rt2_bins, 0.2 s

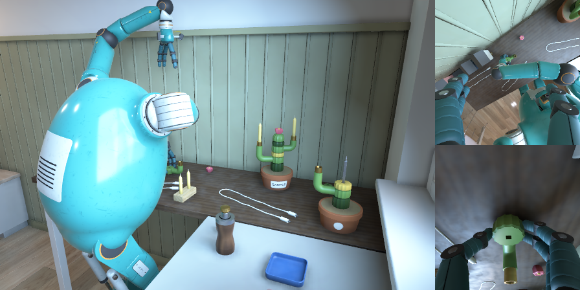R 372 191 762, 9 -26 -96, 94 33 0, 44, tips 0 -31 145, 12 31 146, -12 31 146. L 400 186 1256, 0 0 -100, -28 -96 0, 126, tips 0 75 145, 12 -74 147, -12 -74 147. Base. Camera -512 -925 1319, 71 64 -30, 67 -75 -1

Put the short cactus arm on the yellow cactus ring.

0 129 127 140 128 128 128 196 128 129 127 128 126 128 128 126 128 128 128 128 128 128 128 0 128 128 128 128 128 128 128 128 128 128 128 128
